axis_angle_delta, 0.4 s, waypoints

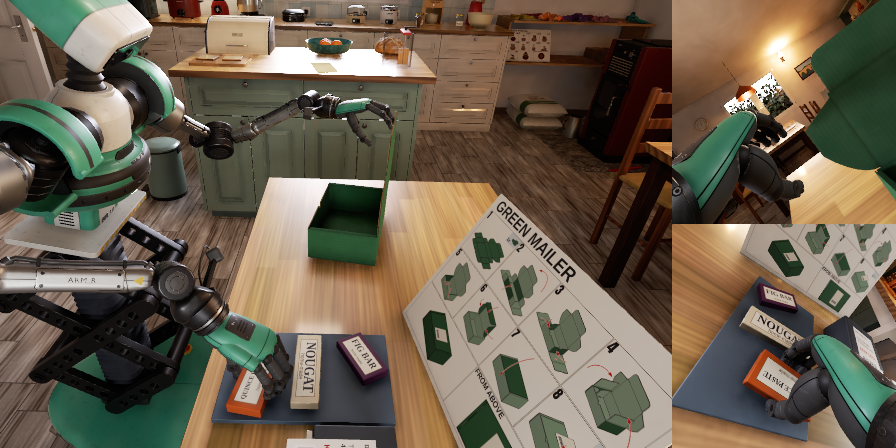R 457 -412 825, 0 0 -100, 99 -14 0, 51, tips 16 13 124, 21 78 126, 4 78 126, -13 77 121, -27 75 109. L 698 266 1000, 68 -21 -70, -68 19 -71, 65, tips 15 -6 124, 21 -87 126, 4 -87 125, -12 -87 122, -27 -88 110. Base. Camera 570 -871 1400, 1 85 -52, 100 0 3

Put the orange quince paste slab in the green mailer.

right position: -0.2 -0.1 0.3; rotation: -0.55 -0.05 -0.83 0.4; gripper: 3.6; thumb: 0.0 1.2 -0.1; index: 0.0 -0.6 -0.1; middle: 0.0 -0.4 -0.1; ring: 0.0 -0.3 0.1; little: 0.0 0.0 0.0
left position: 0.0 0.0 0.0; gripper: 6.6; thumb: 0.0 -0.1 0.0; index: 0.0 0.0 0.0; ring: -0.1 0.0 0.0; little: 0.0 -0.2 0.0
base: 0.0 0.0 0.0
